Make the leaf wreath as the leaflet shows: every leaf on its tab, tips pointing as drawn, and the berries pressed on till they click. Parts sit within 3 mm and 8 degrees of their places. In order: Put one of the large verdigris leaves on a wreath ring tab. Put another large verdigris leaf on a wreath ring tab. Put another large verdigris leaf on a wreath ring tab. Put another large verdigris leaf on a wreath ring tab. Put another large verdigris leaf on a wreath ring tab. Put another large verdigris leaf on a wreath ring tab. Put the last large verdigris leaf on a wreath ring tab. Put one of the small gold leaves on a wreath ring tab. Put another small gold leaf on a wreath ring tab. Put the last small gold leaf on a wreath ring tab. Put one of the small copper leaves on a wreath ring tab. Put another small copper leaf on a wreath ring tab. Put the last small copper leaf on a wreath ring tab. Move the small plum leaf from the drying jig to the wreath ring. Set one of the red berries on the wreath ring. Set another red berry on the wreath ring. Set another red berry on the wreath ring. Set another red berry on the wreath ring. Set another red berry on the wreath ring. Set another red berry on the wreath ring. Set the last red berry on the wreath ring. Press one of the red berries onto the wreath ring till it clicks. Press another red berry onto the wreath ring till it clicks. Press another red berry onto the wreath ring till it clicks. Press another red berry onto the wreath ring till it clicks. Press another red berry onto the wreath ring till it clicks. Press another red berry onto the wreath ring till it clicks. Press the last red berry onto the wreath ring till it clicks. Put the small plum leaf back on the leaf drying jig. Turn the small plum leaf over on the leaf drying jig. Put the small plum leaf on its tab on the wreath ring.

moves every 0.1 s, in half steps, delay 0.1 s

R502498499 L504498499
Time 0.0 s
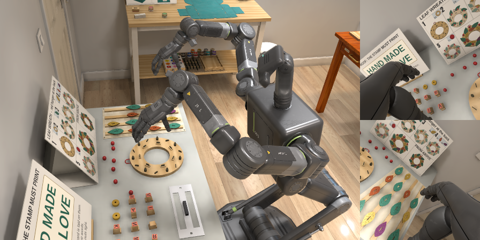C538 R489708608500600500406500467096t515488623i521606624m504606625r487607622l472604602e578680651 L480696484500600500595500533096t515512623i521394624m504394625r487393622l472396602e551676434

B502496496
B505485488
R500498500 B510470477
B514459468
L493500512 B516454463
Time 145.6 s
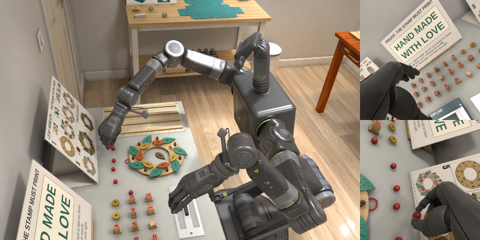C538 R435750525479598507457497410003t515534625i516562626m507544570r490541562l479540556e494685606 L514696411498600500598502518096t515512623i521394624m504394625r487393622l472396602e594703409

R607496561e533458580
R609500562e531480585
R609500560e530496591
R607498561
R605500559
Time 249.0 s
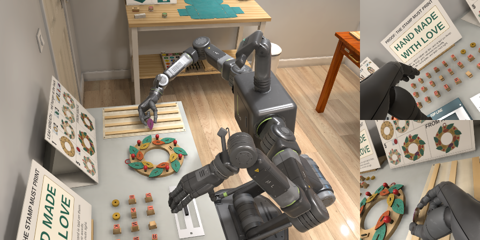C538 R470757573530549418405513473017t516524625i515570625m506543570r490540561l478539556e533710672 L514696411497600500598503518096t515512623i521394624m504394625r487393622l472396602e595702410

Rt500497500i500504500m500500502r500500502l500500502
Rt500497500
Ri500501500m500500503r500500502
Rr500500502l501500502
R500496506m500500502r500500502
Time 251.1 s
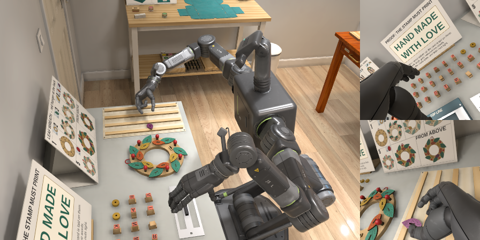C538 R466750586528556422404514475023t515520625i515574626m506543574r490540566l479539559e539708675 L514696411498600500598503518096t515512623i521394624m504394625r487393622l472396602e595702410

R510502478554508516500
R510502478558510514500
R510506476563510515500
R509506473570512517500
R510508468575512516500
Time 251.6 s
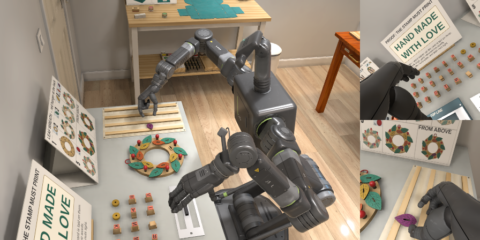C538 R468752582514589456401509488023t515520625i515573626m506543574r490540566l479539559e532699672 L514696411497600500598503518096t515512623i521394624m504394625r487393622l472396602e595702410

R509508466577514515500e397418394
R510510468560514512500
R509510474531512508500
R508510485509510502500
hold
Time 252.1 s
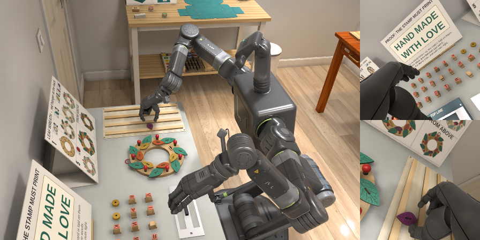C538 R470755576502600500400502502023t515520625i515573626m506543574r490540566l479539559e513684651 L514696411498600500598502518096t515512623i521394624m504394625r487393622l472396602e595702410

hold
R502498501
hold
hold
R501500502
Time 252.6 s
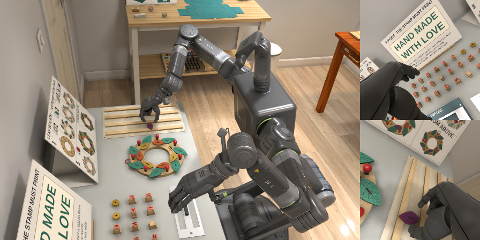C538 R470756575502600500400502503023t515520625i515573626m506543574r490540566l479539559e511684649 L514696411497600500598503518096t515512623i521394624m504394625r487393622l472396602e595702410

R501510502500502500500
R501522502500506500500
R502530501
R502530501
R501524502
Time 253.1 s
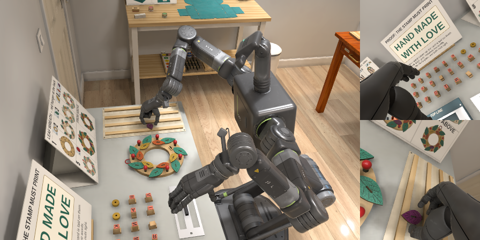C538 R470760575502600500400502506023t515520625i515573626m506543574r490540566l479539559e510686648 L514696411498600500598502518096t515512623i521394624m504394625r487393622l472396602e595702410

R501516502
R501510504
Rt500501500
hold
R501510504
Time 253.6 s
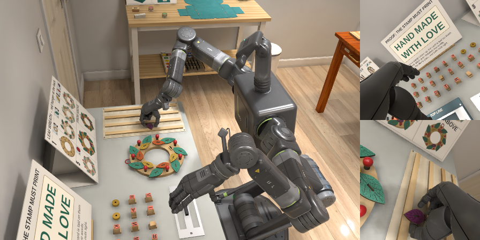C538 R470762575502600499400503506023t515520624i515573626m506543574r490540566l479539559e509687648 L515696411497600500598503518096t515512623i521394624m504394625r487393622l472396602e595702410

hold
R501512504
R502516506
R502516506502500501500
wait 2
R500504506t500502501i500498500
R500494508t500503500i500496499m500500499r500500499e504488499
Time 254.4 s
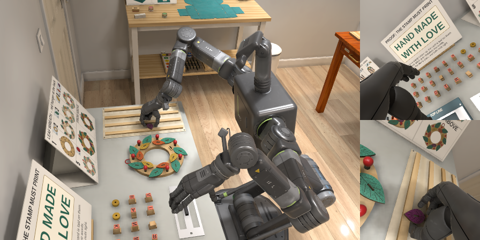C538 R470762575503600500400503506023t515520624i515573626m506543574r490540566l479539559e509688648 L515696411497600500598503518096t515512623i521394624m504394625r487393622l472396602e595702410

R500490506i500495499m500500497r500500498l500500498e504488499
Rt499500500i499500500m500500501r500500501l500500501
Rt500499500m500500502r500500501l500500501
Ri500502500
hold
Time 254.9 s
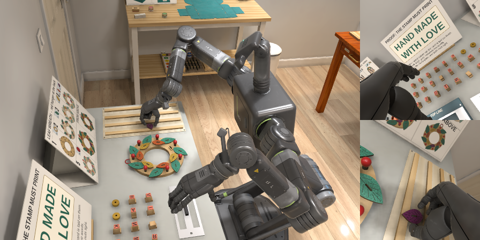C538 R470761576502600500400502506020t515522624i515572625m507543574r490540566l479539560e510686648 L514696411497600500598503518096t515512623i521394624m504394625r487393622l472396602e595702410

R501502504
R501506504
R501510504
R501510502
R501508502
hold
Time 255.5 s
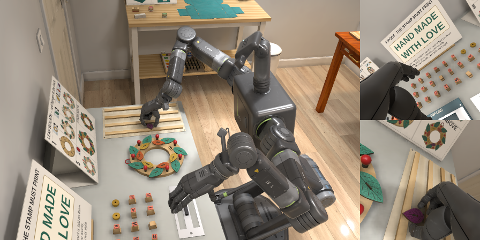C538 R470763576502600500400502506020t515522624i515572625m507543575r490540566l479539560e509687648 L514696411497600500598503518096t515512623i521394624m504394625r487393622l472396602e595702410

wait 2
Rt500503500i500498500
Rt500505500i500497500
Ri500497500
Rt500504500i500497500
Rt500501500i500499500m500500499
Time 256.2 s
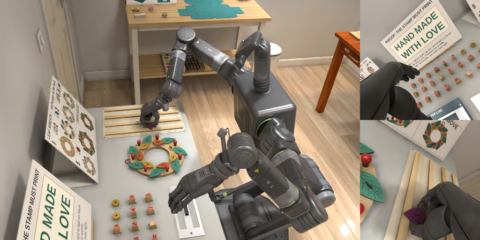C538 R470763576502600500400502506016t515525624i515570625m507543575r490540566l479539560e509687648 L514696411497600500598503518096t515512623i521394624m504394625r487393622l472396602e595702410

Rt500502499i500498499m500500498r500500498l500500498
R502496501t500504499i500496499m500500497r500500497
R502490501m500500497r500500497l500500497
R502480501m500500497r500501498
R501466502502500499500r500501498l501501498
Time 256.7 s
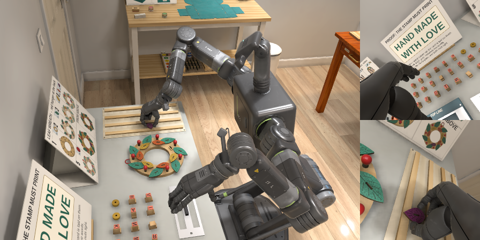C538 R470762576502600500400502506015t515526624i515569625m507543571r490540563l478539557e509687648 L514696411498600500598502518096t515512623i521394624m504394625r487393622l472396602e595702410

R502454499506500500500
R509448489508498500500
R519450474508494500500e496460470
R532464453508490500500
R543476433508486500500
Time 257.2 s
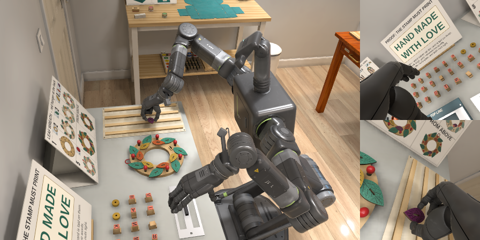C538 R472752573502600506400502504015t515526624i515569625m507543570r490541561l479540555e510681645 L514696411497600500598503518096t515512623i521394624m504394625r487393622l472396602e595702410

R555490417508484500500
R559496410506482500500e468470405
R565500406507482502500
R563498409507482502500
R561502416508482500500
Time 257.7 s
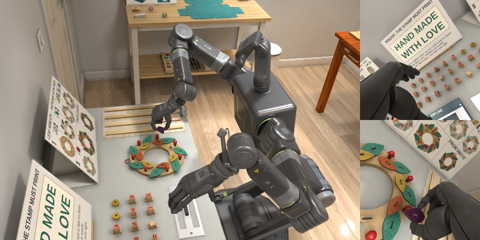C538 R486750552500599513401501489015t515526624i515569625m507543570r490541561l479540555e503673625 L514696411498600500598502518096t515512623i521394624m504394625r487393622l472396602e595702410

R551506425506484500500
R538512445507488502500e492494421
R525516464507492502500
R512516484
R505514496
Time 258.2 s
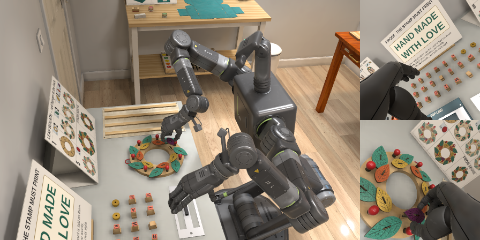C538 R496753537497598519402501479015t515526624i515569625m507543570r490541561l479540555e500671603 L514696411497600500598503518096t515512623i521394624m504394625r487393622l472396602e595702410

hold
R501502504
hold
hold
hold
R501500502500496500500
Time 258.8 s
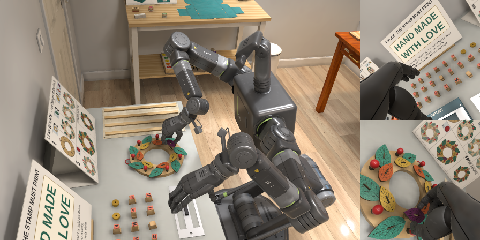C538 R496754537497598519402501479015t515526624i515569625m507543570r490541561l479540555e499673602 L514696411497600500598503518096t515512623i521394624m504394625r487393622l472396602e595702410

R502502501502490501500
R502508501
R502512501
R501514502
R501512502
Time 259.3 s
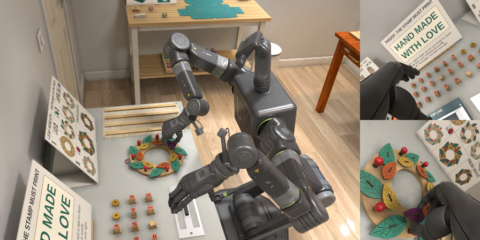C538 R496756537496598520403501475015t515526624i515569625m507543570r490541561l479540555e499674601 L514696411497600500598503518096t515512623i521394624m504394625r487393622l472396602e595702410

R501508502
hold
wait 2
R503498503
hold
R503500503
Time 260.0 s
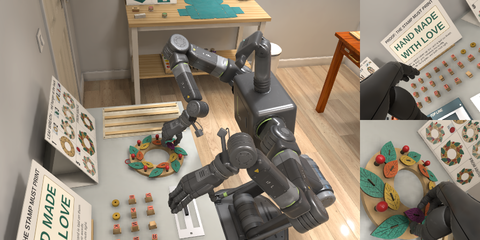C538 R496758537496598520403501475015t515526624i515569625m507543570r490541561l479540555e498675601 L514696411497600500598503518096t515512623i521394624m504394625r487393622l472396602e595702410

R501502502
R501504502
R501504502
hold
hold
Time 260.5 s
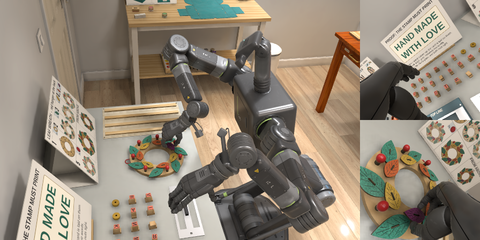C538 R496759537496598520403501475015t515526624i515569625m507543570r490541561l479540555e498675600 L514696411497600500598502518096t515512623i521394624m504394625r487393622l472396602e595702410

Rt499503500m500500499
hold
hold
hold
R502502501
hold
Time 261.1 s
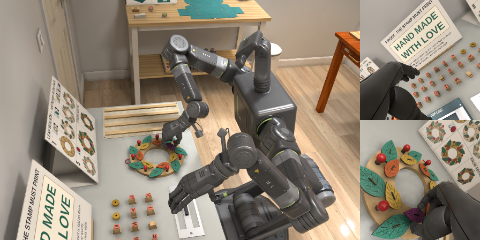C538 R496759537496598520403501475015t515526625i515569625m507543569r490541561l479540555e498676600 L514696411497600500598502518096t515512623i521394624m504394625r487393622l472396602e595702410

hold
hold
Rt500502499i501497500
Rt500501500i500499500
Rt500499500i500501500
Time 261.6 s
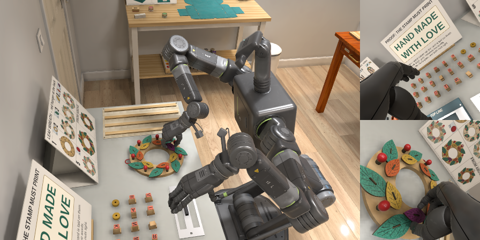C538 R496760537496598520403501475015t514526625i515569625m507543569r490541561l479540555e498676600 L514696411497600500598502518096t515512623i521394624m504394625r487393622l472396602e595702410

Rt500498500i500501500
Rt500498500i500502500
Rt500497500i500502500
Ri500501500
Ri500499500
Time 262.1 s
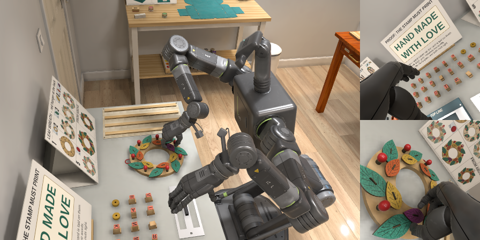C538 R496760537496598520403501475019t514523625i515572625m507543569r490541561l479540555e498676600 L514696411497600500598503518096t515512623i521394624m504394625r487393622l472396602e595702410

Rt500497500i500499500m500500502r500500502l500500502
Ri500501500m500500504r500499503
Rt501499500i500501500r500499503
Rm499500503l500500502
Rr500500502
hold
R501496502l500499501
R502490501
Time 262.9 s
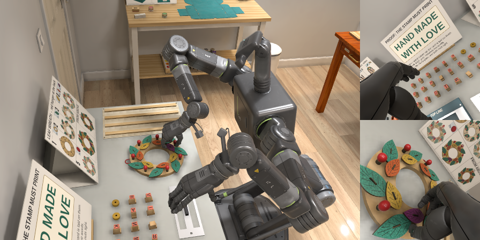C538 R496760537496598520403501475022t515521625i515573625m506543574r490540566l479540559e498676600 L514696411497600500598502518096t515512623i521394624m504394625r487393622l472396602e595702410

R502478499
R503468497e509476504
R502458493
R504450491
R505450496498498499500
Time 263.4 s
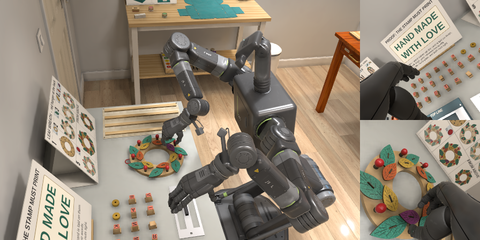C538 R496754536496598520403501475022t515521625i515573625m506543574r490540566l478539560e499672601 L514696411497600500598503518096t515512623i521394624m504394625r487393622l472396602e595702410

R507458509491494498500
R513460523485490498500
R519450538483486499500
R526434549485480498500e532482603
R533422555485476498500e545484618
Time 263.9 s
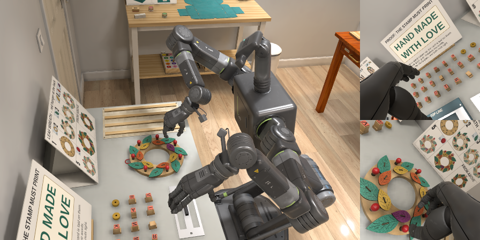C538 R498743538496599512405500469022t515521625i515573625m506543574r490540566l478539560e502669612 L514696411498600500598502518096t515512623i521394624m504394625r487393622l472396602e595702410

R533420555484476496500e553492620
R530424552484478496500
R523438543488482495500
R517456530495486497500
R509474518499492498500
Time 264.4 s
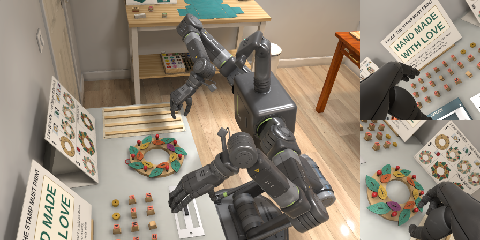C538 R505726550497600499412497452022t515521625i515573625m506543574r490540566l478539560e514668641 L515696411497600500598503518096t515512623i521394624m504394625r487393622l472396602e595702410

R504488507
hold
hold
hold
hold
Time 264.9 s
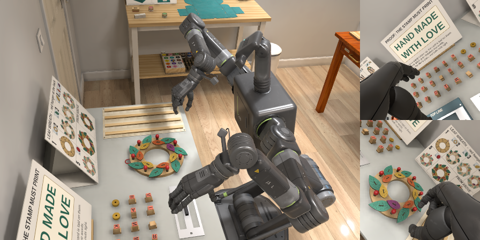C538 R506722552498600499414497449022t515521625i515573625m506543574r490540566l478539560e516668644 L514696411497600500598502519096t515512623i521394624m504394625r487393622l472396602e595702410

hold
hold
hold
hold
hold
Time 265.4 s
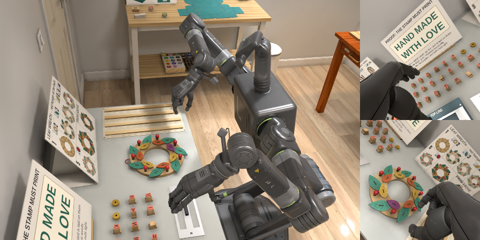C538 R506722552498600499414497449022t515521625i515573625m506543574r490540566l478539560e516668644 L514696411497600500598503518096t515512623i521394624m504394625r487393622l472396602e595702410

hold
hold
hold
hold
hold
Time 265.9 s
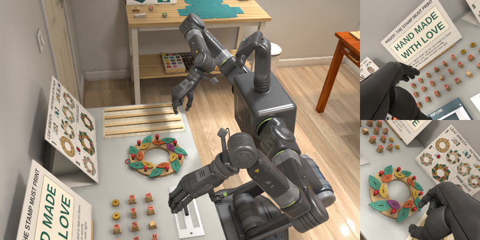C538 R506722552498600499414497449022t515521625i515573625m506543574r490540566l478539560e516668644 L514696411497600500598503518096t515512623i521394624m504394625r487393622l472396602e595702410

done
